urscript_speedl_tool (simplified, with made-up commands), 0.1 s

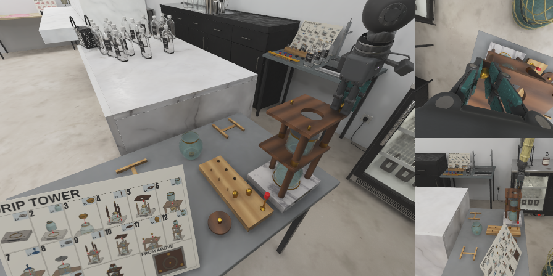R 383 270 474, 12 98 13, -82 17 -55, 17. Camera 1382, 0 64 77, 100 0 0

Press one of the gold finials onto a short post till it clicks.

speedl(in_tool([0.001, -0.001, 0.000, 0.00, 0.00, 0.00]), a=5)
rq_move(255)
